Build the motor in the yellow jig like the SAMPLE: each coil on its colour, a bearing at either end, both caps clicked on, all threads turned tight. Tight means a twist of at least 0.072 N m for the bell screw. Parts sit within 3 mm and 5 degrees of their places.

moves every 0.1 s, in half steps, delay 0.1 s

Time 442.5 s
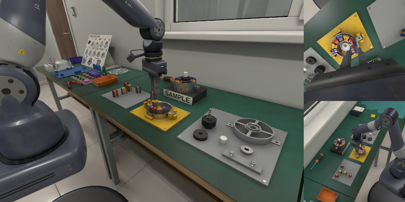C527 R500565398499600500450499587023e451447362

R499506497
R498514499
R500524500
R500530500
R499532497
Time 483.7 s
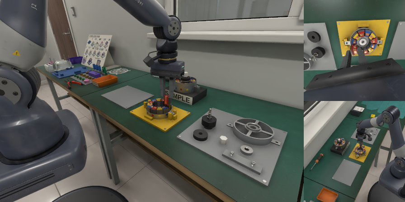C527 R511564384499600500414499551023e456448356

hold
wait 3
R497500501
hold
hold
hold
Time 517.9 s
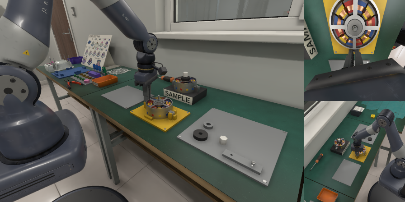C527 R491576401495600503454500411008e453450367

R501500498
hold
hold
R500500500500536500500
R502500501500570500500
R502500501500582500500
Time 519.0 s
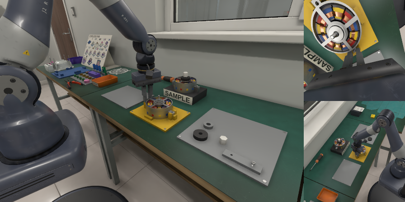C527 R491577401497600504411499455014e453450367

R499490497
R499486497500496500487
R499490496499474497500
R497494491497450497500
R496498488495440496500
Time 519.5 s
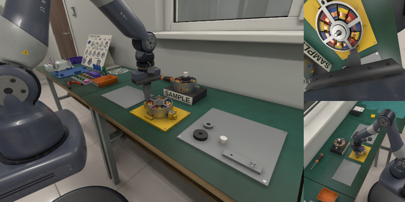C527 R491575401498600503417500444000e452449366

R497500489495442496500
R498506493497462497500
R499512497498494499500
R497510501500546500500
R497504503500592500500
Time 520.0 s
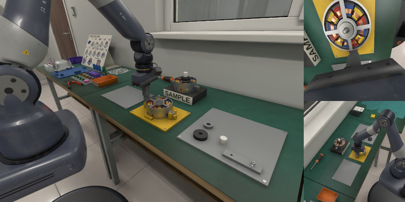C527 R490576399499600500436499423000e452449366

R496504505500612500500
R498504506502616501500
R500504506502620501500
R501504504500618500500
R503504505500618500500
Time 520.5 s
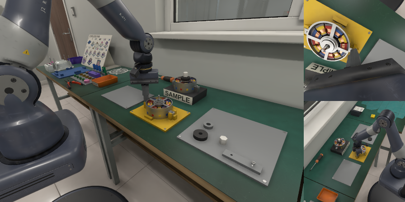C527 R490576401499600500404499527000e451450367

R503504505500618500500
R505502504500620500500
R506502502502618501500
R506502502502616501500
R506502500500616500500
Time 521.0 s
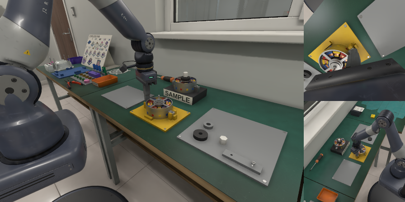C527 R491576402499600500477500597000e452450368

R507502498500618500500
R505502497500616500500
R506502496500618500500
R506502496501612498500
R503496497501570498500
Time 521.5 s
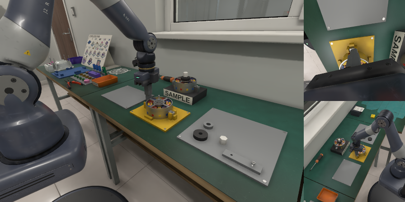C527 R493576402499600500568501574000e453451368

R501492498502520501500
R497492501502458501500
R495496503500410500500
R495498503500388500500
R494498500500384500500
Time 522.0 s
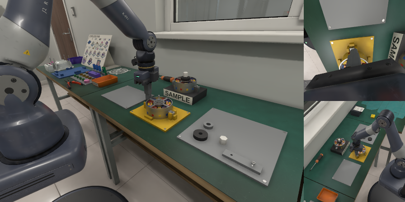C527 R492575402499600500538500593000e452450367

R494498498500386500500
R492500497500382500500
R492500497500382500500
R493500496500382500500
R496498494500384500500
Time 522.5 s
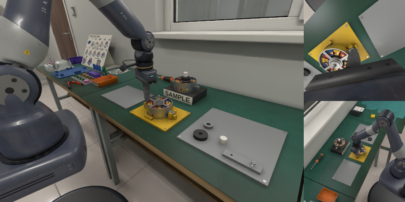C527 R491575402499600500445500584000e451450367

R496498494500384500500
R498498493500386500500
R499500491500384500500
R501500492500384500500
R501498492500386500500
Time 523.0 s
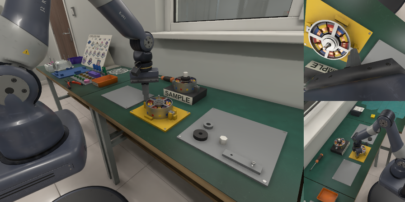C527 R490575400499600500402499480000e451449366

R503498492500386500500
R503500492500390500500
R501500496500434500500
R501500498500476500500
hold
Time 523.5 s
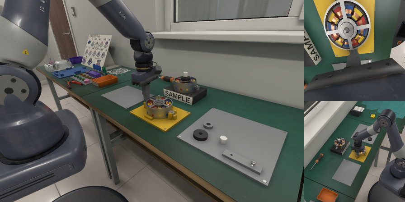C527 R491575399499600500441500419000e451449366

hold
R499504497
R498510499500508500500
R497508501500548500500
R497504503502592501500
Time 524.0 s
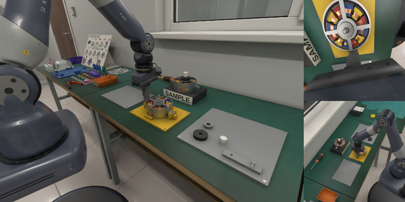C527 R490576399499600500429499429000e452449367

R496504505502612501500
R498504506500618500500
R500504506500616500500
R501504504500618500500
R503504505500616500500
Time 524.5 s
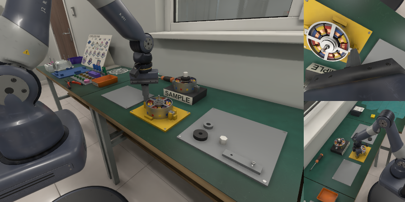C527 R490576401500600500401500516000e451449367

R503502505500618500500
R505502504502616501500
R506502502502616501500
R506502502500616500500
R506502500500616500500
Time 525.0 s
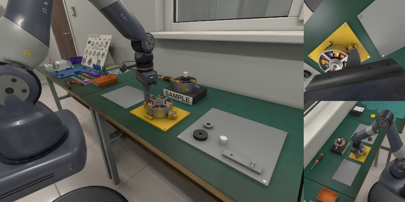C527 R491576402499600500478500597000e452450368

R507502498500618500500
R505502497500616500500
R506502496501616498500
R504502495501608498500
R503496497502568501500
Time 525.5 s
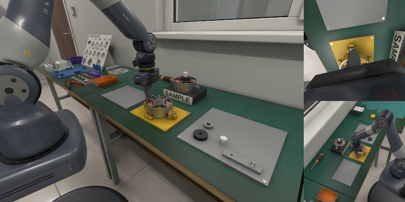C527 R493576402500600500574500567000e453450368

R501492498502520501500
R497492501500456500500
R495494503500408500500
R495498503500390500500
R494500500500386500500
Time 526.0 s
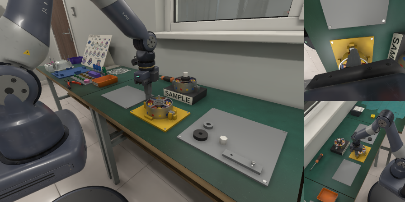C527 R492575402499600500548500588000e452450367

R492500499500384500500
R492498497500384500500
R492498497500384500500
R495500496500384500500
R496500494500386500500
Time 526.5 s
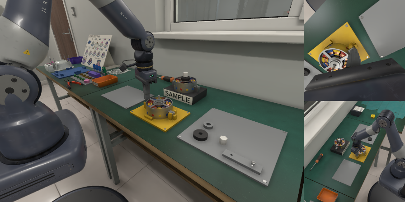C527 R491575402499600500445500583000e451450367

R496498492500384500500
R498498493502386501500
R498500493500386500500
R501500492500386500500
R501498492500384500500
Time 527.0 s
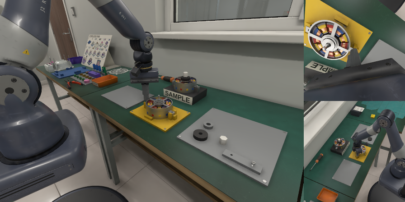C527 R490575400499600500402499480000e451449366

R503498492500384500500
R503500492500390500500
R501506496500434500500
R501512498500484500500
R497508501500544500500
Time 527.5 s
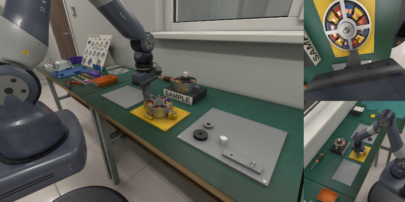C527 R490576399499600500440499420000e451449366

R497504503500590500500
R497504503500612500500
R496504505500618500500
R498504506500620500500
R501504504500616500500
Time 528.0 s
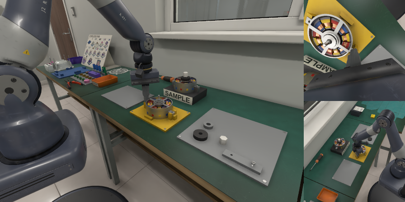C527 R490576401500600500400500495000e452449367

R501502504500616500500
R503502505502618501500
R503502503502618501500
R503502503500618500500
R506502502500618500500
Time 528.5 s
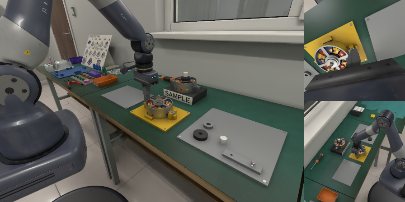C527 R491576402500600500458500591000e452450368

R506502502502618501500
R506502500502618501500
R504502499500616500500
R505502497500618500500
R505502497500612500500
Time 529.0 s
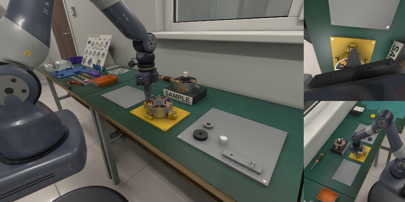C527 R492576402499600500560501580000e453451368

R503502497501570498500
hold
hold
hold
R500496500
R500492500502494501500
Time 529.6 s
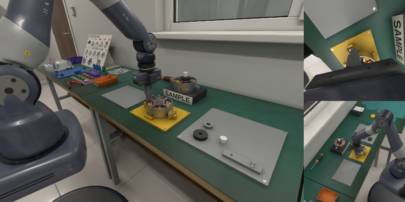C527 R493576402500600500581501558000e453450368

R497492501502454501500
R497496501500410500500
R495498503500388500500
R493498502500386500500
R492498499500384500500
